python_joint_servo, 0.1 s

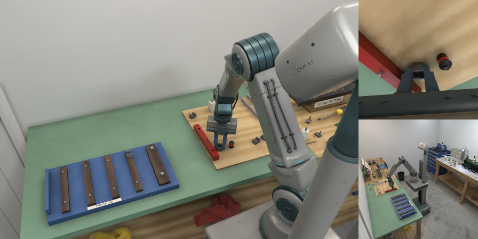R joints -16 30 -23 118 23 45 12, 467 -3 25, -14 9 -99, -57 -82 0, 20. Torso joints 508. Camera -251 472 846, 72 -30 -63, -40 -92 -1
arm.servo_j([-0.277, 0.526, -0.402, 2.061, 0.397, 0.783, 0.206])
arm.gripper.move(0.020)
torso.move(0.508)

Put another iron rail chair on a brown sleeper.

arm.servo_j([-0.287, 0.500, -0.414, 2.059, 0.381, 0.808, 0.221])
arm.gripper.move(0.000)
